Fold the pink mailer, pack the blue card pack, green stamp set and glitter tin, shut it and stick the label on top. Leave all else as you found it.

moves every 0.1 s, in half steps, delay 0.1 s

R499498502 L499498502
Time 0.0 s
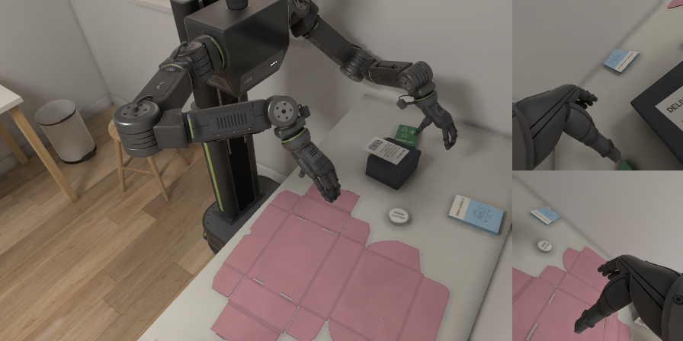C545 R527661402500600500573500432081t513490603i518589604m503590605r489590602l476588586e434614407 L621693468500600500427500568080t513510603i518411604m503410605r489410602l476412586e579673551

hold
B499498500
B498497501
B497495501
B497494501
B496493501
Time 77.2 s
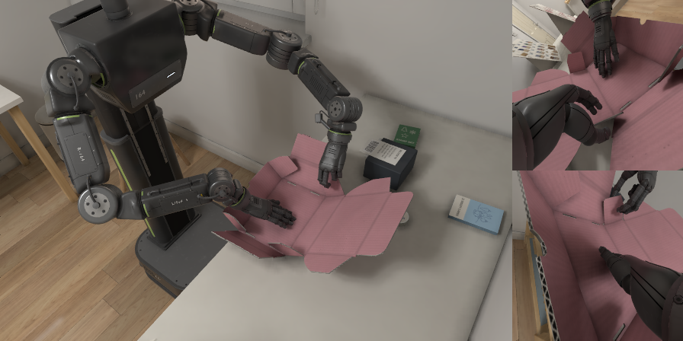C545 R490715419498600499600502499025t547587562i522621581m502630584r486621583l467603571e395666402 L540697439513599508554486583024t513475603i519438605m505439604r492466554l482467549e514636516

L495510487t500493499i500506500m500504500r500500499l500500499
Ri500499501r499501498 L494498483t500501501i500500501m500500501r500500501l501500500
Ri501500502r499501498 L494496483t500494499i500505500m500504500r500500499l500500499
Rr499501497 L494496483t501484495i499510498m500509498r500500498l500499498
Ri500498503r499501497 L494496483t502476491i499514496m500513496l500500498
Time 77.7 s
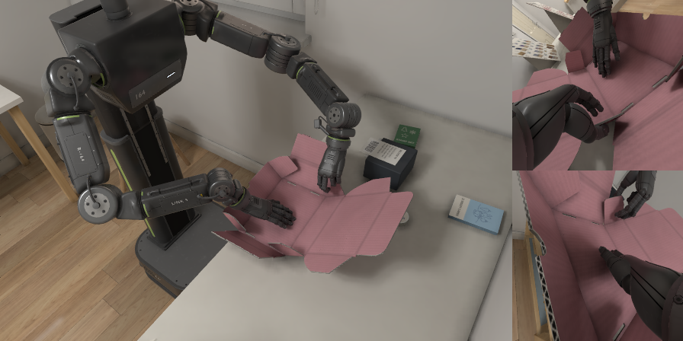C545 R490715419498600499600502499026t547587562i523623579m503630584r486621583l467603571e395666402 L539697436514599508554486583015t513471602i519444605m505443604r492466554l482467548e513636513

Rr499502496 Lt499509502i501498500m500499501r500500502l500500501
Rr498502495 L498498493t499520505i501493502r500500502
Rm498472521r498503494 Lt498524505i501492502m500493503
Rr498503493 Lt500502502i500501501m500502501r500500501l500500501
Rr499503494 Lt500493500i500505500m500505500
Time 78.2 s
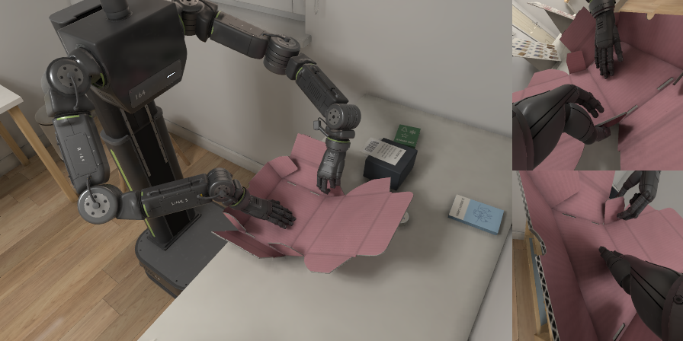C545 R490716419498600499600502499025t547587562i522620581m504630584r484624580l467603571e395666402 L539697434514599508554486583027t512482605i520442605m505443606r492466555l482467549e512636511

Rr501500499 Lt500490500m500506500
Rr501498503 Lt500491499i500506500m500505500
Rr501499503 Li500505500m500505500
Rr501498504 Lt500494500i500505500m500506500
Lt500495500i500506500m500506500
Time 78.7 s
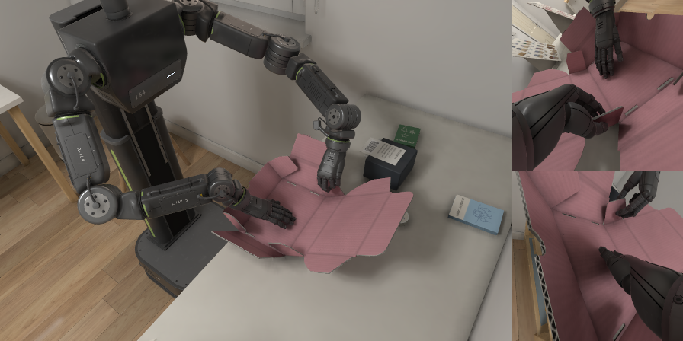C545 R490716419498600499600502498025t547587562i522620581m504630584r485624580l467603571e394666402 L539697434514599507554486583006t513470605i520451606m505452606r492466555l482467550e512636511

Rr500498502 Lt500495500i500506500m500506500
Rr500500499 Li500506500m500505500
Rr500500499 Lt501490496i499504498m500505497
Lt503475488i497509495m499510493r500500498l501500498
Lt505464478i496514491m499516488
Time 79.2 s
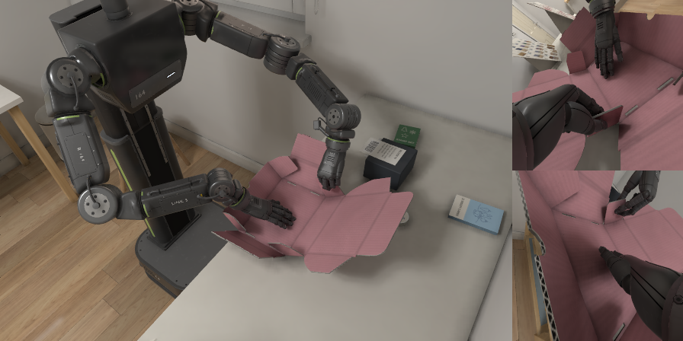C545 R490715419498600499600502498025t547587562i522620581m504630584r485621583l467603571e395666402 L539697434514599507554486583000t513467605i520456605m505455606r492466555l482467550e512636511

Lt505465478i496516491m499517489r500500497
Li496517491m499518489l501500498
Lr500500498
Rr499501498 Lr500500498l500500498
Rr499501497 Lr500500498l500500498
Rr499501497 L499498501
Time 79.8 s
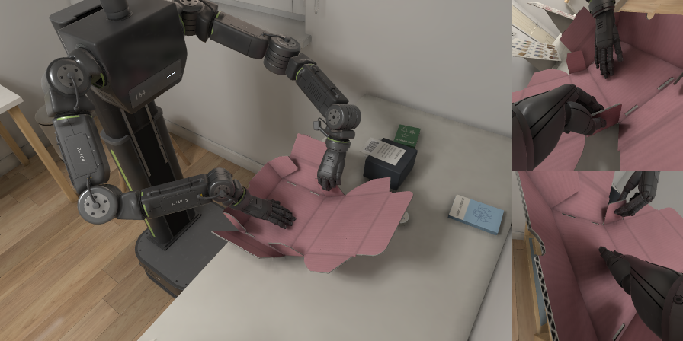C545 R490715419498600499600502498025t547587562i522620581m504630584r485621583l467603571e394666402 L539697434514599507554486583000t513465604i521456605m506455605r492467551l482467545e512636511

Rr499501497 Lt505467479r500500498l500500498
Rr499501496
Rm497473521r499502495 L500498500
Rr500502495 Lr500499498l500499499
Rr501500501
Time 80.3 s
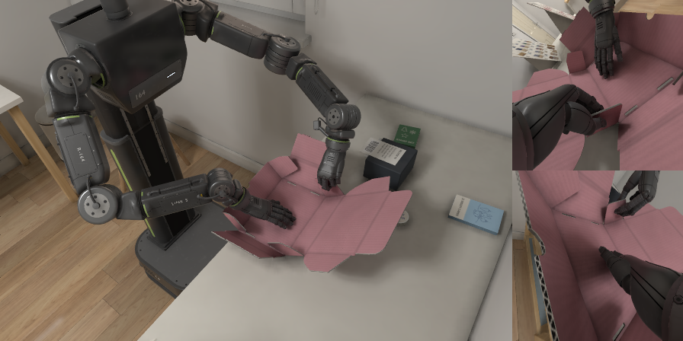C545 R490716419498600499600502498025t547587562i522620581m504630584r484623578l467603571e394666402 L539697434514599507554486583000t513465604i521456605m506455605r492466549l482467544e512636512

Rr501500501
Rr500499502 L494498503e506492505
Rr500499502 L490498507500500497500r499499499l500499500
Rm496472522r500499502 L483498512498500493500
L479500513494500489500
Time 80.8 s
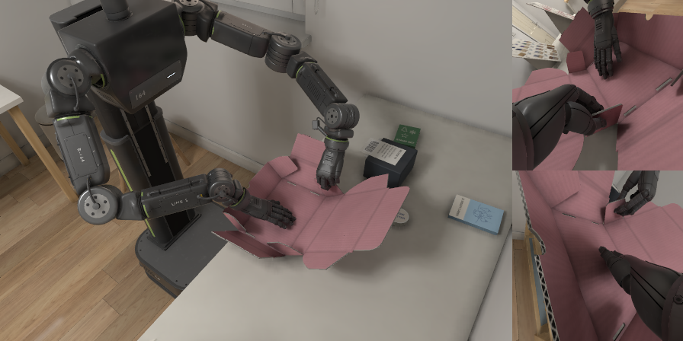C545 R490716419498600499600502498025t547587562i522620581m504630584r485622581l467603571e394666402 L538697435515599507553486584000t513465604i521456605m506455605r491465547l482465543e514635515

L478502515492500488500
L479502516490500488500
L481504515491500486500
Rm496471521 L478506515490500485500
L478508515491500486500
